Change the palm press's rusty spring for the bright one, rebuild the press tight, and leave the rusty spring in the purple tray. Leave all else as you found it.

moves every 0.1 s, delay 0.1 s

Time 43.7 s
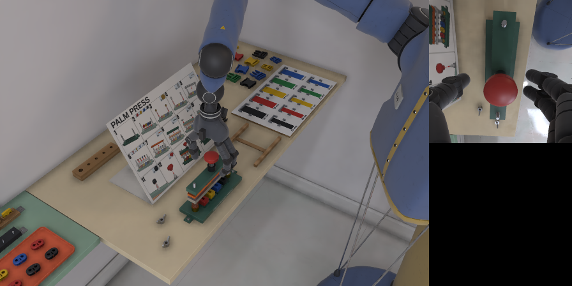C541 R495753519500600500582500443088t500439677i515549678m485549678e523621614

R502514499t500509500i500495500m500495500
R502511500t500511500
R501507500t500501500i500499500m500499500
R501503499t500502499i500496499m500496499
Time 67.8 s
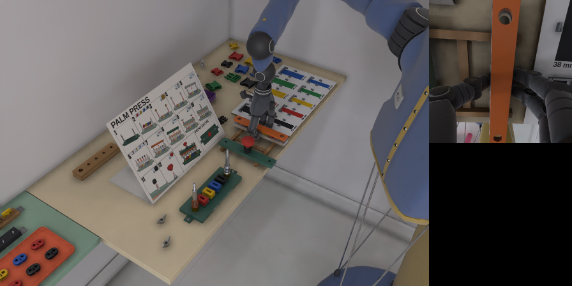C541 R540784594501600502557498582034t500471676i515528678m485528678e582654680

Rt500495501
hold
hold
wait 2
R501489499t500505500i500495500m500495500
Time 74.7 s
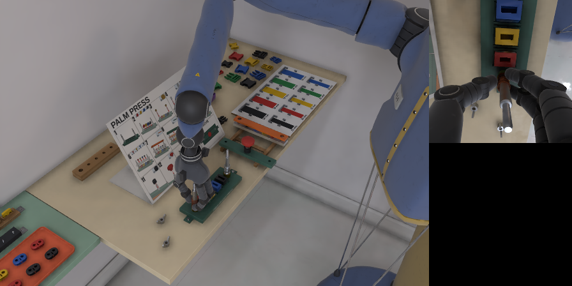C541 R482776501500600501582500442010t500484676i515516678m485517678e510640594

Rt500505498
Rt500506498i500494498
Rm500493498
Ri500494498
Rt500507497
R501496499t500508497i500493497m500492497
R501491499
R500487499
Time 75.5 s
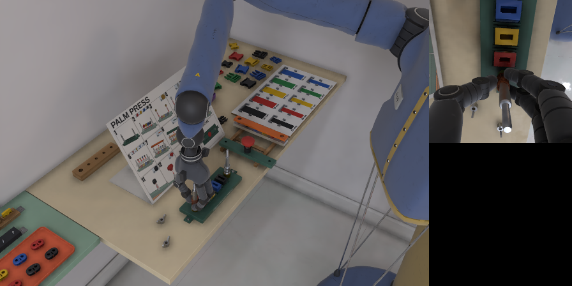C541 R482776501500600501582500442008t500484676i515515678m485515678e510640594

R500485499
R501479499
R501469500e506480504
R501459500
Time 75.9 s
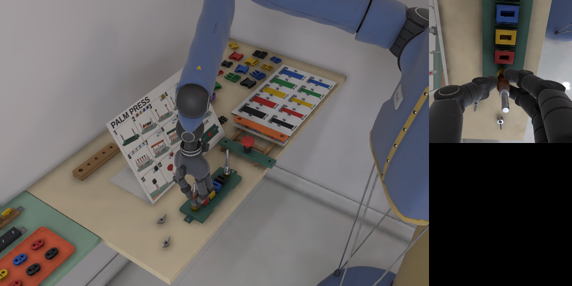C541 R482770501500600500582500442008t500485676i515514678m485515678e511636595

R501450499500500500500
R501454504
R501468513
R503484527e512490523
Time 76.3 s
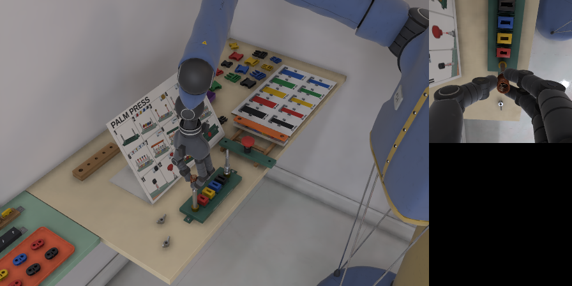C541 R482751502500600500582500442008t500485676i515514678m485515678e515624598

R506491542e517493537
R510494550e521497545
R512495552e523501547
R514497552e525501546
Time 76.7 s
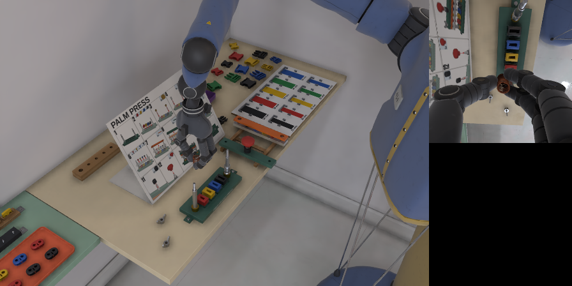C541 R484746519500600500582500442008t500485676i515514678m485515678e523620613

R516497551e527501545
R518497550e529502544
R519498550e531504544
R520499550e534505545
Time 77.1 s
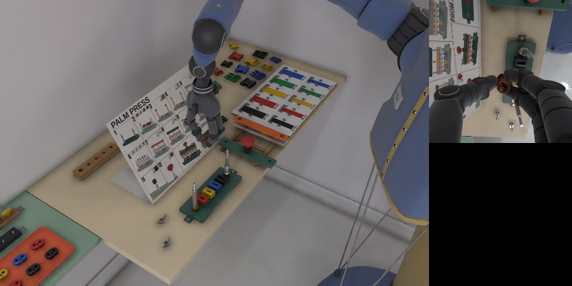C541 R490745542500600500582500442008t500485676i515514678m485515678e535620633

R521498549e536506544
R522499549e537509542
R522500549e540509542
R520501550e541510539
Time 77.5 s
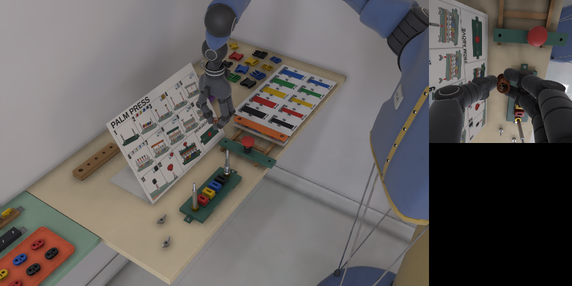C541 R499745564500600500582500442008t500485676i515514678m485515678e551623652

R518502550e542511537
R515503550500500500500e543515535
R511504551e542517532
R505506552e537516526
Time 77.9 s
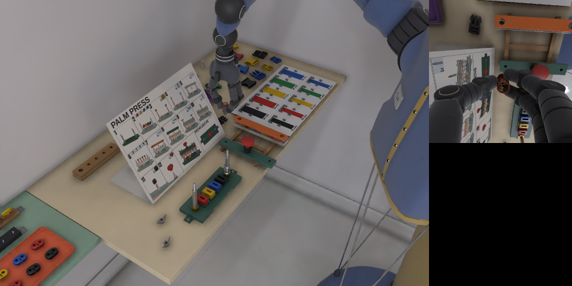C541 R507746586500600499582500442008t500485676i515514678m485515678e570627668

R498509551
R491511550
R485513549
R480513547e510511507
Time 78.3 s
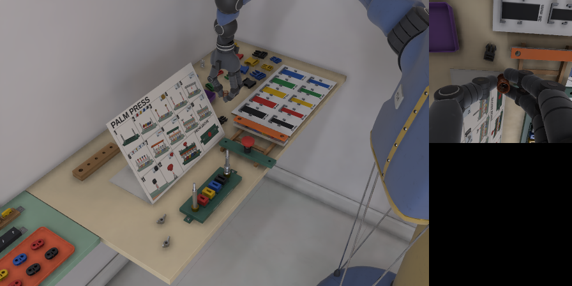C541 R506751609500600499582499442008t500485676i515514678m485515678e584635678

R476514544e503507503
R473515542e496508500
R470517541e492506498
R469518539
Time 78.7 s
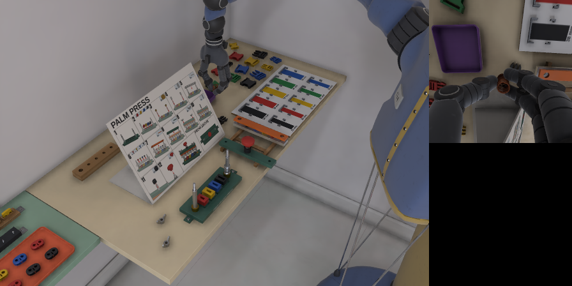C541 R496758630501600499582499442008t500485676i515514678m485515678e586638680

R469518537
R472516531
R478513524e488516497
R486507514e493515499
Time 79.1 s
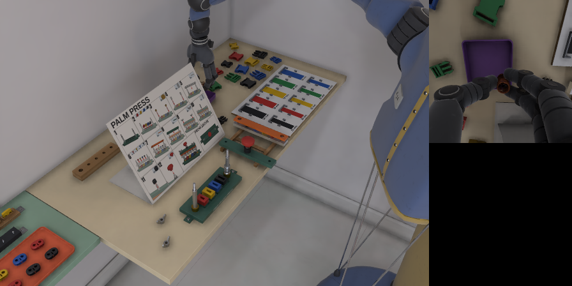C541 R484766646501600499582498442008t500485676i515514678m485515678e580641678

R495502506e497509500
R499498499
hold
hold
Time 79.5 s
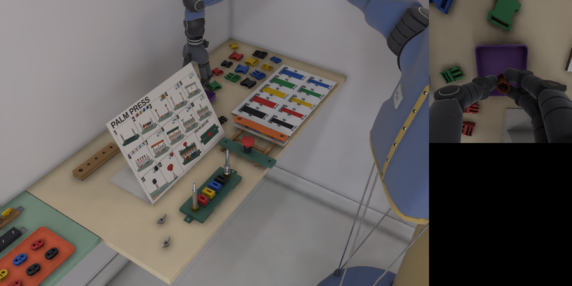C541 R480769650501600500582499442008t500485676i515514678m485515678e579645678

hold
hold
hold
hold
R500506499
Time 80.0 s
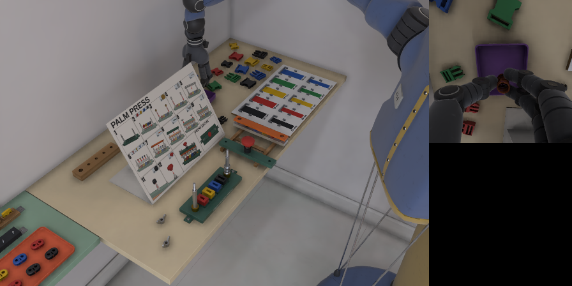C541 R480769650500600500582500442008t500485676i515514678m485515678e579645678

R500515499
R501523499500500501500
R501524499
R501519499e496518500
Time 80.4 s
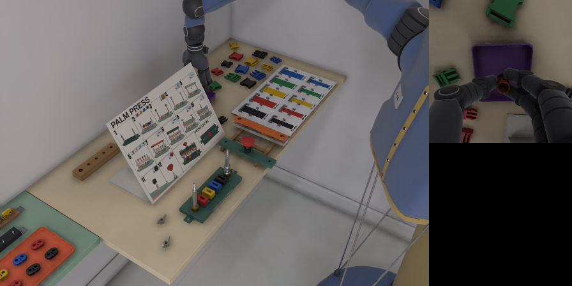C541 R480777650500600500582500442008t500485676i515514678m485515678e578647677

R501513499i500494499m500492497e498518501
R502509499
R501505499
hold
